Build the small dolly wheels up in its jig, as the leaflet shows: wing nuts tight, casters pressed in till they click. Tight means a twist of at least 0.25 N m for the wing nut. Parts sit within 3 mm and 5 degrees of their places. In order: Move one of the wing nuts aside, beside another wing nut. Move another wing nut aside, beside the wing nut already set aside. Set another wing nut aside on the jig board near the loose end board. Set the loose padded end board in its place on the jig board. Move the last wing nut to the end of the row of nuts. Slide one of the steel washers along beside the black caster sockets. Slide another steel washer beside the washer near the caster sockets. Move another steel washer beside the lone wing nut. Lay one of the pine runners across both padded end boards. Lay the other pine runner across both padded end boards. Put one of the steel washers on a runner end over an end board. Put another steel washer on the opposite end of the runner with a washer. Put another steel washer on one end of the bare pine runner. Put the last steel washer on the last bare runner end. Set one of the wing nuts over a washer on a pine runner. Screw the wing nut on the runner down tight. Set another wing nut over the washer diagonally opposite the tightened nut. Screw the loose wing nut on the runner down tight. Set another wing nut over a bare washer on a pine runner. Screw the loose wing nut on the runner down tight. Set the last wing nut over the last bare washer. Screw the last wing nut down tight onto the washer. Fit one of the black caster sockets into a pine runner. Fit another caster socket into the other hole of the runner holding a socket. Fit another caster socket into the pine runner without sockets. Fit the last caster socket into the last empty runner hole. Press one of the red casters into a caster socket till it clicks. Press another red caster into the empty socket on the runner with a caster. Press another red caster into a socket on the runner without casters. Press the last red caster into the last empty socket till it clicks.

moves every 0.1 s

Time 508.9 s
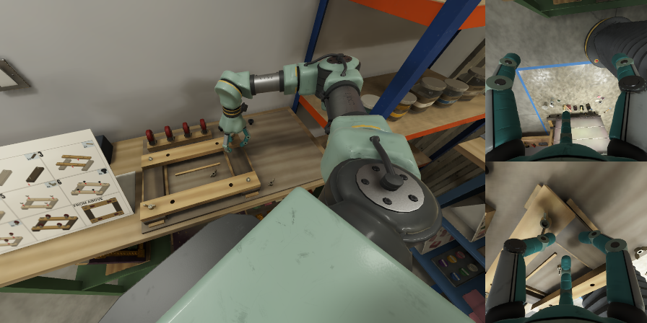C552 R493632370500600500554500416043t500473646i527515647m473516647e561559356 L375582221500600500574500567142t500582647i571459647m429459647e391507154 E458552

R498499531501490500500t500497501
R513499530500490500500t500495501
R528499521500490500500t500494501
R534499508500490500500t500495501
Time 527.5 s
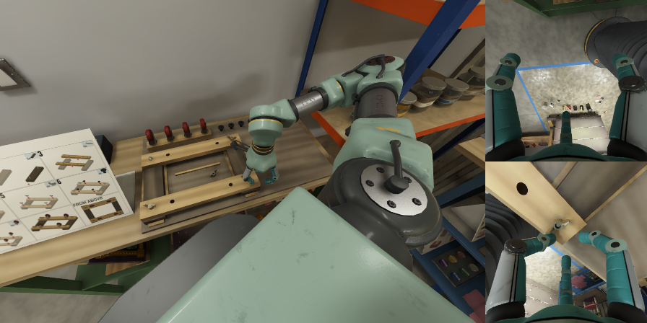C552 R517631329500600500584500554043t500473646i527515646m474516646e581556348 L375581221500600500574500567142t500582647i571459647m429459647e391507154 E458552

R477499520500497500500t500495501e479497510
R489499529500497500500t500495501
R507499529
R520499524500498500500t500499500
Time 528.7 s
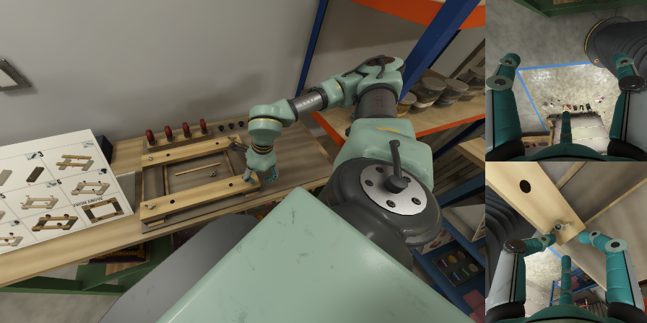C552 R516632330500600500579500562043t500473645i527515646m473516646e581557348 L375582221500600500574500567142t500582647i571459647m429459647e391507154 E458552

R476500518500497500500t500495501
R487499528500497500500t500495502
R504499530t500496501
R519499525500498500500t500499501
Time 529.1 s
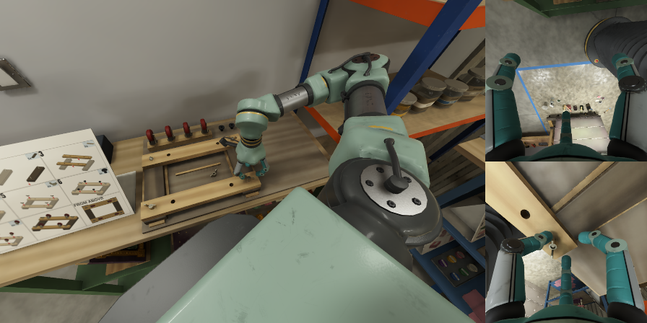C552 R510632338500600500576500565047t500466647i527515646m473516646e577556351 L375582221500600500574500567142t500582647i571459647m429459647e392507154 E458552

R529499512500498501500t500501500
R532499498500497501500t500503499
R525499482500497500500t500505499
R514500471500497500500t500505499
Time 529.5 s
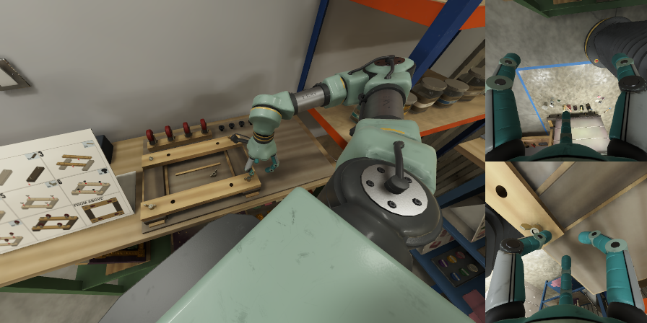C552 R519632339499600500574500567047t500467647i527515646m473516646e587556345 L375582221500600500574500567142t500582647i571459647m429459647e392507154 E458552

R497500468500497499500t500504499
R483500473500497500500e473501515
R472499486500497500500t500499500e463497520
R469499501500497500500t500496501e463498517
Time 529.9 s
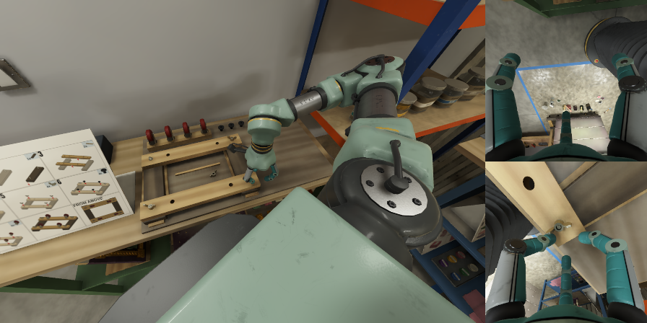C552 R515632331500600500572500570043t500473645i527515646m473516646e581556349 L375581221500600500574500567142t500582647i571459647m429459647e391507154 E458552

R475499517e475496512
R486499527500498500500t500495501e489498504
R502500530500498500500
R517498526500497500500
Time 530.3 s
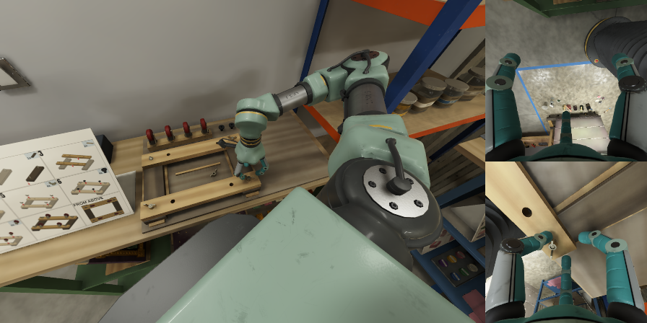C552 R509632338500600500569500572047t500466647i527515646m473516646e576555351 L375582221500600500574500567142t500582647i571459647m429459647e392507154 E458552

R528499514t500501500
R532499500501497501500t500503500
R526500484t500505499
R516500472500497500500t500505499
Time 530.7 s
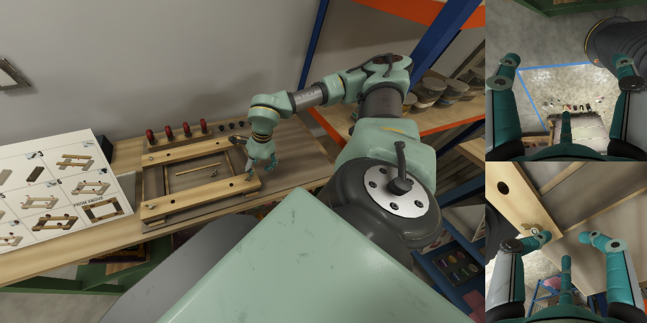C552 R518632340499600500567500574047t500467647i527515646m473516646e586555345 L375582221500600500574500567142t500582647i571459647m429459647e392507154 E458552

R500500468500497499500t500504499
R485499471500497499500t500501500
R473499485500497500500t500498501
R469499499500497500500
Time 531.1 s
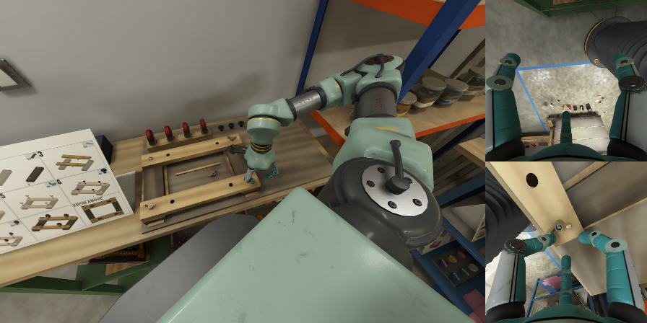C552 R516632332500600500565500576043t500473645i527515646m473516646e580556349 L375582221500600500574500567142t500582647i571459647m429459647e391507154 E458552

R476500515500497500500t500495501
R486499523500497500500t500495501
R496499520
R500498512
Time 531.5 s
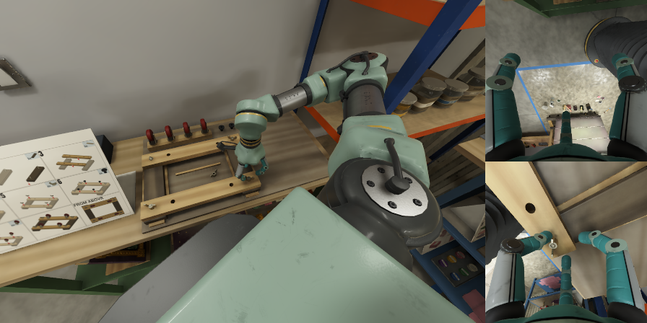C552 R509632337500600500562500579047t500466647i527515646m473516646e575556351 L375582221500600500574500567142t500582647i571459647m429459647e392507154 E458552

hold
R501499501
Rt500503499
R501499499t500504499
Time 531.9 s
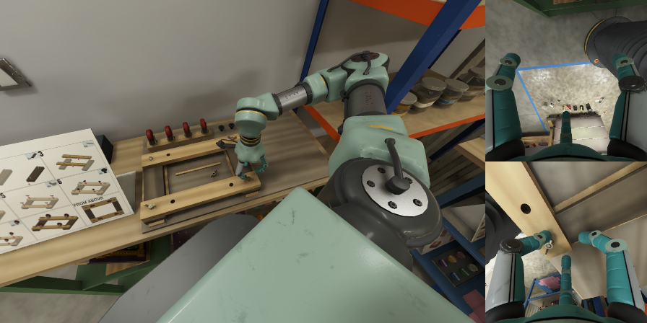C552 R509632338500600500562500578048t500466647i527515646m473516646e575556351 L375582221500600500574500567142t500582647i571459647m429459647e392507154 E458552

R500500494500497500500t500505499
R499500488500494500500
R498500484500492500500t500504499e490499504
R498500485500493500500t500505499i497498500m503498500e490498504
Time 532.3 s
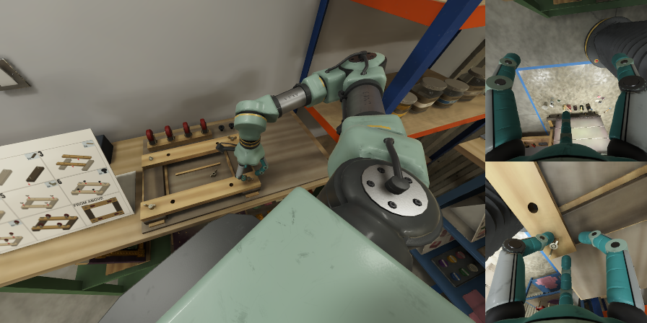C552 R508633335500600500558500582045t500470646i527515646m473516646e574556352 L375582221500600500574500567142t500582647i571459647m429459647e392507154 E458552

R498499489500495500500t500512500i490494500m510494500
Ri490494500
Rt500503499i494496498m505497498
Rt500518491i476486486m524486486
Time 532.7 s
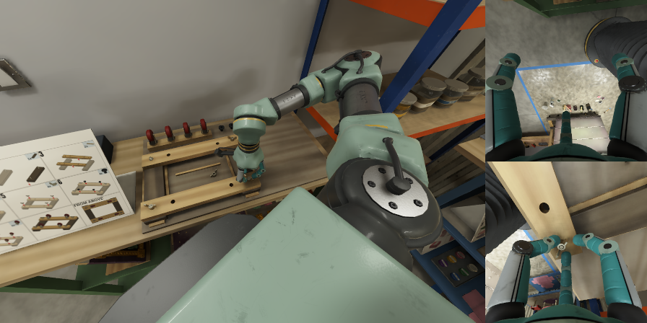C552 R508633332500600500554500584024t500481646i518510646m482511646e572556352 L375582221500600500574500567142t500582647i571459647m429459647e392507154 E458552

Rt500505499i494497498m505497498
Rt500518491i479488487m520488487
Rt500526482i473484475m531481471
R501500500500504501500t500527481i473484473m532480469
